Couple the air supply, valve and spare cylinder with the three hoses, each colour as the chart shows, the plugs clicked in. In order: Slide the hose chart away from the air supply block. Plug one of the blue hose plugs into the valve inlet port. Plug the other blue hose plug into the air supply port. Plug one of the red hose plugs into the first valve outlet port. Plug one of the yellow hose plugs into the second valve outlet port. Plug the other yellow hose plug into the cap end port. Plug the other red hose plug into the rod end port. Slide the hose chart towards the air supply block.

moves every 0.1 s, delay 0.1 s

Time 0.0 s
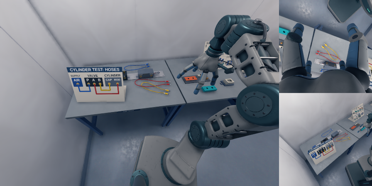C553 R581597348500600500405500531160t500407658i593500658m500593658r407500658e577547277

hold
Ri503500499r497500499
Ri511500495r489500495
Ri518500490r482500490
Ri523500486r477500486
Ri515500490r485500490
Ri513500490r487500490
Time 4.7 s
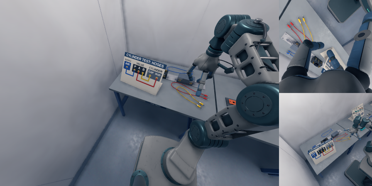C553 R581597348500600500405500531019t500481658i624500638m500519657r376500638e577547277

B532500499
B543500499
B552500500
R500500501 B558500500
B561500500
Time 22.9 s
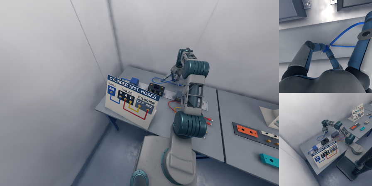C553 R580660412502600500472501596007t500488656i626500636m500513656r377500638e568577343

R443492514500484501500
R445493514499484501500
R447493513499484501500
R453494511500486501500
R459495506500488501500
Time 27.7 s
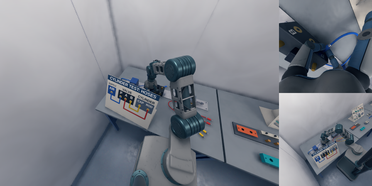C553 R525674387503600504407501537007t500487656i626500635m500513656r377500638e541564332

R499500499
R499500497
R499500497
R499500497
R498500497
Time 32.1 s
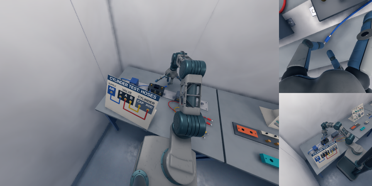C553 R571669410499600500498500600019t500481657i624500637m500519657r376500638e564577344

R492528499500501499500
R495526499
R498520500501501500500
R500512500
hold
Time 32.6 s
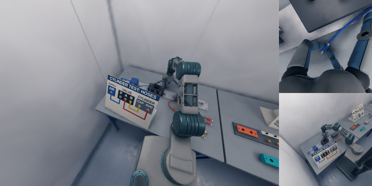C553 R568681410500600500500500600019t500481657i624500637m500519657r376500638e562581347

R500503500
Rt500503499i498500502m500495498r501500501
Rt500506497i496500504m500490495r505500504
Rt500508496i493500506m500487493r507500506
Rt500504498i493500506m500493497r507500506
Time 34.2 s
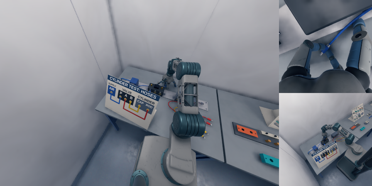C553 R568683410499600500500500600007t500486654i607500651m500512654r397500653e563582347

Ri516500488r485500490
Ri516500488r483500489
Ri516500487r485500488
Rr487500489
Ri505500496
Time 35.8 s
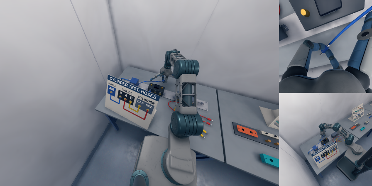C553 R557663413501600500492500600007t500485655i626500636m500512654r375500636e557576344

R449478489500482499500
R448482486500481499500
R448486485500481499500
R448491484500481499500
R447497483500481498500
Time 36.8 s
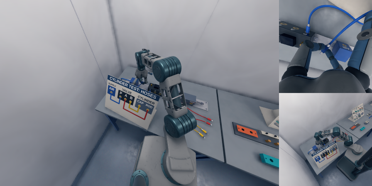C553 R503656398504600503430501572007t500485655i626500636m500512654r375500636e529567334

R451520489501480500500
R459526498501481500500
R468529506501484500500
R482526509501488500500
R491520509501492500500
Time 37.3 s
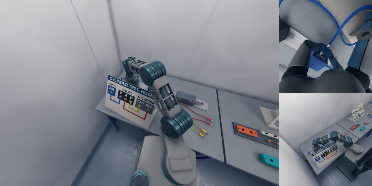C553 R481669396503600506411501545007t500485655i626500636m500511654r375500636e515574335

R496511506
hold
R500500500
hold
hold
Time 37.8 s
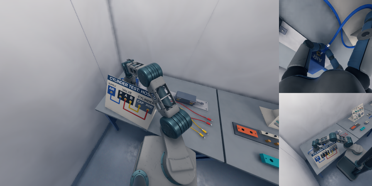C553 R480673398503600506408500540007t500485656i626500636m500511654r374500636e512579338

hold
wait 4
R501505503
R502509506
R503508506
R502504504
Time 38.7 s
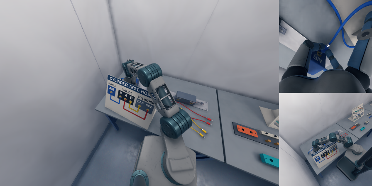C553 R480674399503600507408500540007t500485656i626500636m500511654r374500636e512580338

R501500504
R500498505
R500497506
R501497507m500467473
R501497508
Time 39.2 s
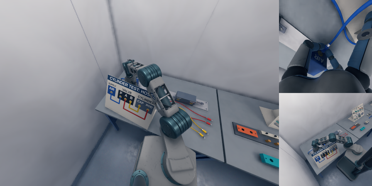C553 R481675401503600506408501540007t500484656i626500636m500510653r374500636e512581340

R502498508
hold
hold
R502499507
R503499510
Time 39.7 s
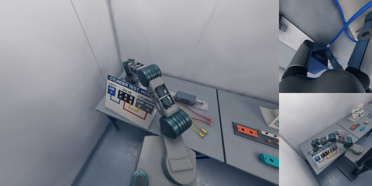C553 R481674402503600506408501540007t500484656i626500636m500510653r374500636e512582341

R504499512
R505499514
R506499515
R506499515
R505500513
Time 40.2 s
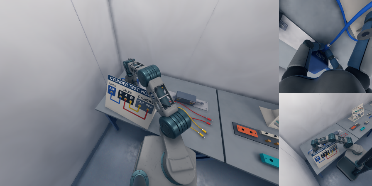C553 R481674404504600505408501540007t500484656i626500636m500510653r374500636e512584342

R505500511
hold
hold
R503500506
R501500501
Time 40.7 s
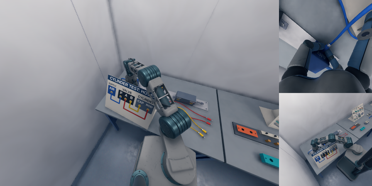C553 R482674405504600505408501540007t500484656i626500636m500510653r374500636e512584343

R500500499
R499500497
R500500497
R499500497
hold
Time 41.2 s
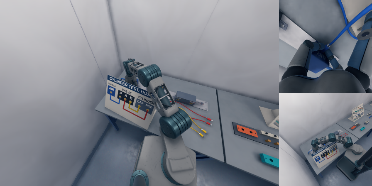C553 R481674403503600507409500541007t500484656i626500636m500510653r374500636e512582340

R498500497500499500500
hold
hold
R498500497t500513493m500482488
Rt500501500m500501500
R498500497t500499500
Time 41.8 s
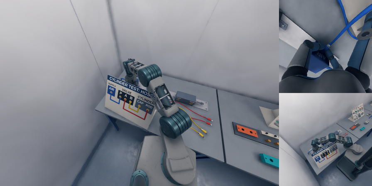C553 R481674403503600507408500540007t500484656i626500636m500510653r374500636e512582340

R499500498
R499501499
R500501500
R501494499t500502499
R501483495500501500500m500498499
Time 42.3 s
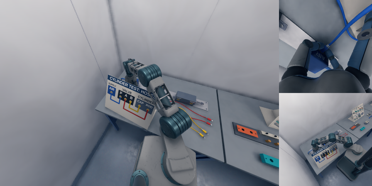C553 R481674403503600507408500540011t500482657i626500636m500512654r374500636e512582340

R509477486500504500500t500503499e513482489
R525481474499508500500t500500501i499500501m500502501r501500501e524472484
R541487469499512500500t500498501m500506503
R549489470499515500500i499500502m500507503r501500502
R553490472499515500500m500506503
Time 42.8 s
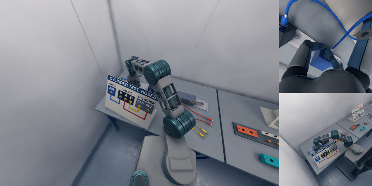C553 R490666394504600507413500549011t500483657i623500638m500513654r375500636e521570333

R556491475498515500500
R557492477498516500500t500499500
R556493478498516500500
R556493477499516500500
R557495477499517501500
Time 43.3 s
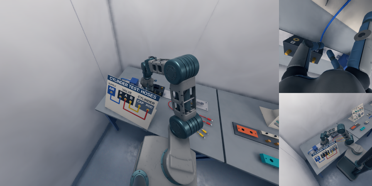C553 R519661381505600504431500572018t500481657i624500638m500518657r375500638e540558322

R557498476499517501500m500501500
R556501475499517500500
R555502473499517500500
R555503473499518500500
R555504474499518501500
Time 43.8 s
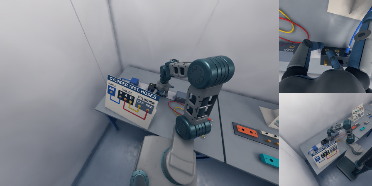C553 R548661367504600503456499590019t500481657i624500638m500519657r375500638e558551310

R555504474499517501500
R555503473499517501500
R554503473499518500500
R554504473499518500500
R554504473499517501500
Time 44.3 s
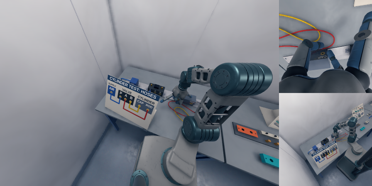C553 R577663353503600501487500599019t500481657i624500638m500519657r375500638e571549299

R555504473500517501500
R555504473500518500500
R555504473500518500500
R555504474500518500500
R555504473500518501500
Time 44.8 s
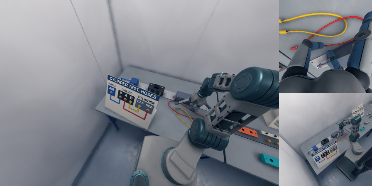C553 R606665338502600500519500598019t500481657i624500638m500519657r375500638e584549291

R554504473500517501500e530504489
R553504474500517500500
R551503475500516500500
R542503480500514500500
R530502485500510500500
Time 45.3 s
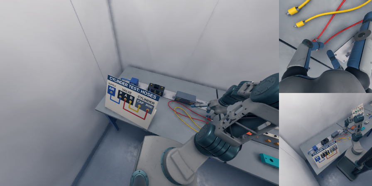C553 R634667324499600499549501587019t500481657i624500638m500519657r375500638e598552287

R518501491501506499500
hold
R501500500
hold
R500500500
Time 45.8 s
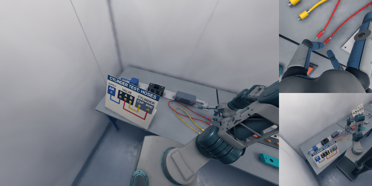C553 R643668320500600500558500582019t500481657i624500638m500519657r375500638e603553285

hold
hold
R498508502499499500500
R497517503
R497525504500498500500
R497528503500498500500
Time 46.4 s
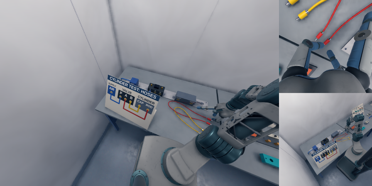C553 R642671320500600499557501582019t500481657i624500638m500519657r375500638e605554287

R498525502
R499519501
R500511500
R500505500
R500502500
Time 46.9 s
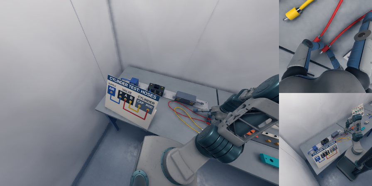C553 R641682321500600499555501583019t500481657i624500638m500519657r375500638e610558293

Rt500501499i499500501m500498499r501500501
Rt500505498i497500503m500492497r503500503
Rt500508496i493500506m500487494r507500506
Rt500509495i493500506m500485492r507500506
Rt500505498i493500506m500493496r507500506
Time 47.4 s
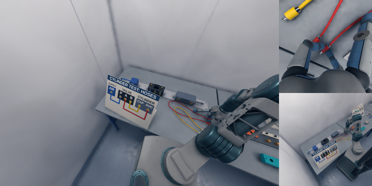C553 R641683321500600499555501583010t500484655i620500642m500513655r380500641e610559294

Ri493500505m500494497r507500505
Rt500512494i493500505m500482489r507500505
Rt500522486m500468476
Rt500524484i493500504m500465472r507500505
Ri493500504r507500505
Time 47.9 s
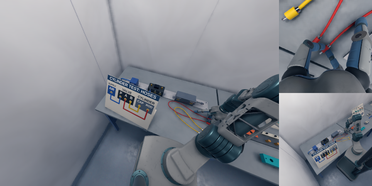C553 R641683321500600499555501583007t500486654i611500649m500512654r389500649e610559294

Ri493500504
Ri492500504r501500500
Rr497500498
Ri492500504r497500498
Rr502500501
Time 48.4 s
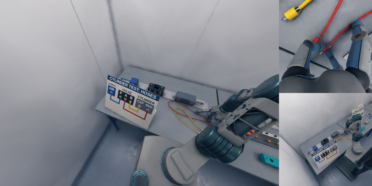C553 R641683321499600500555501583007t500486654i604500652m500512654r393500651e610559294

Rt500522487i505500497r494500495
Ri516500489r492500494
Ri517500488r489500492
Ri516500488r487500490
Ri511500491r489500490
Ri507500494r491500492
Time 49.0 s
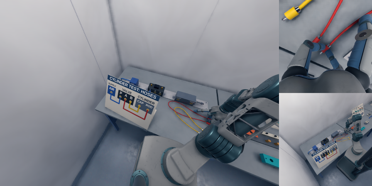C553 R641683321500600499555501583007t500486655i619500642m500512654r382500644e610559293

hold
Rr497500497
hold
hold
R498488500500499500500
R495474502501497499500
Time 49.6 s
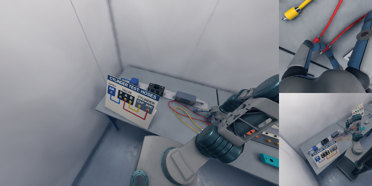C553 R641683321500600499555501583007t500486655i626500636m500512654r373500635e610559294

R484465507501491499500
R472465513500485499500
R461473519499481499500
R453482523499478500500
R449490525499477500500
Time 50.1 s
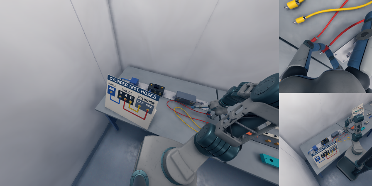C553 R631667326502600500538499592007t500486655i626500636m500512654r373500635e596551287

R449494525499477500500
R449495525500477499500
R449496524500477499500
R448497524500477500500
R448497525500477500500
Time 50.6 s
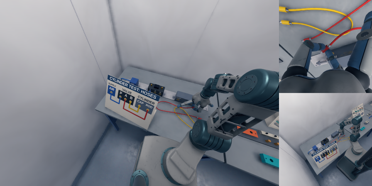C553 R604663340504600500497500600007t500486655i626500636m500512654r373500635e583549290

R449497525500477500500
R449497525500478500500
R449497524500477500500
R448497525501477500500
R448497524501477500500
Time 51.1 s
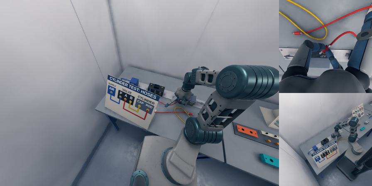C553 R577662353504600502456500590007t500486655i626500636m500512654r373500635e572549297

R449498524501477499500
R449499525501477499500
R449500525501478500500
R451505524501478500500
R456510521501479500500
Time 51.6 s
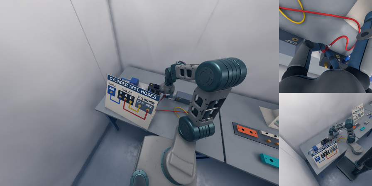C553 R550661366504600505423500564007t500486655i626500636m500512654r373500635e560551308

R466516518501483500500
R476519514501488500500
R486520511501492500500
R492518508501494501500
R497511504
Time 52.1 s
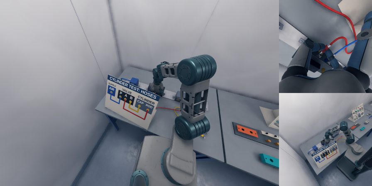C553 R534669375503600506409500540007t500486655i626500636m500512654r373500635e549557320

hold
R500500500500500500500
hold
hold
hold
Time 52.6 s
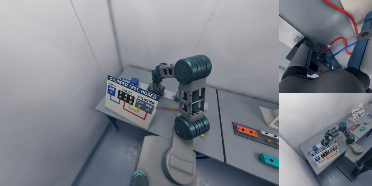C553 R533672376502600506407500538007t500486655i626500636m500512654r373500635e549558322

R501504502
R501508504
R501507505
R501503504r500500499
R502501503
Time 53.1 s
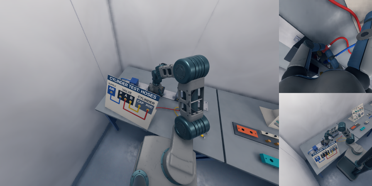C553 R533674378503600507407500538007t500486655i626500636m500512654r372500634e548559324

R502499504r502500502
R502498505r501500500
R502497505r499500499
R502498506r499500499
R502498507
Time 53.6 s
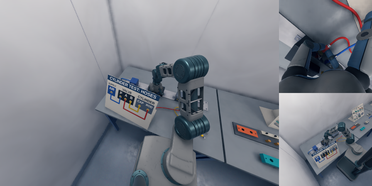C553 R534674379502600506407500538007t500486655i626500636m500512654r377500638e549560325

hold
hold
R501499503
hold
hold
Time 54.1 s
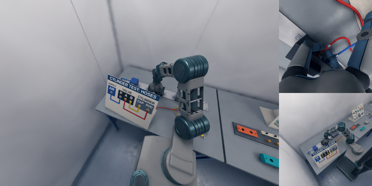C553 R534674380502600506407500538007t500486655i626500636m500512654r374500636e549560326

R502499506
R503499508
R504500510
R505500512
R505499514
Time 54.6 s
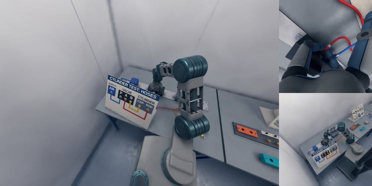C553 R535674381502600505407500537007t500486655i626500636m500512654r374500636e549561327

R505499514
R504500511
hold
hold
R502500506
R500500502
